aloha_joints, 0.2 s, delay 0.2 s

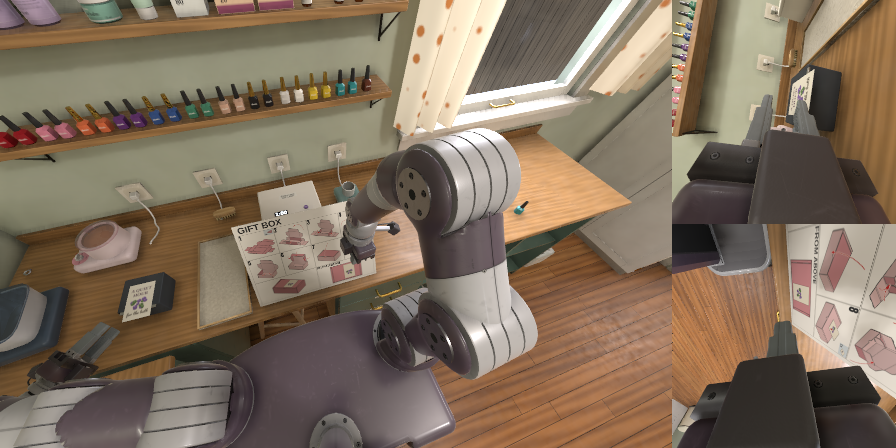R joints -3 -12 43 122 1 28 -91, 293 -172 202, 0 0 -100, 100 8 0, 0. L joints 78 88 -3 64 -117 -98 -58, 333 531 122, 77 -63 -11, -12 2 -99, 30. Torso joints 812. Base. Camera 10 -20 818, 55 -18 -81, -31 -95 0
[1.365, 1.537, -0.055, 1.110, -2.035, -1.717, -1.020, 0.32, -0.061, -0.209, 0.746, 2.124, 0.010, 0.482, -1.596, 0.00, 0.812, 0.000, 0.000, 0.000]

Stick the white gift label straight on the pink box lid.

[1.331, 1.663, -0.046, 1.005, -1.994, -1.720, -1.066, 0.32, -0.060, -0.209, 0.746, 2.124, 0.010, 0.482, -1.597, 0.00, 0.812, 0.000, 0.000, 0.000]
